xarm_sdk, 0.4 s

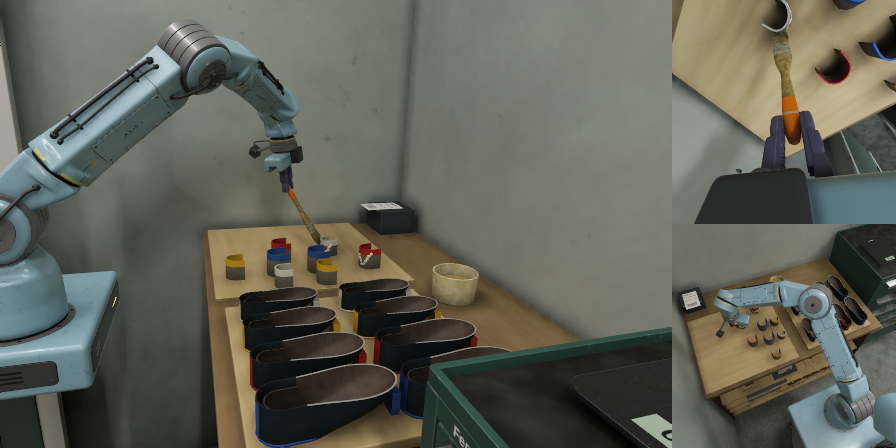R 583 307 184, 15 4 -99, -54 -83 -11, 16. Camera 357 -820 416, 29 92 -28, 96 -29 3
arm.set_servo_cartesian([582.8, 307.1, 183.5, -173.6, -5.8, -33.6])
arm.set_gripper_position(188)

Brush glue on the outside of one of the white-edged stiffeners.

arm.set_servo_cartesian([596.3, 321.1, 194.4, -171.8, -5.6, -47.4])
arm.set_gripper_position(0)
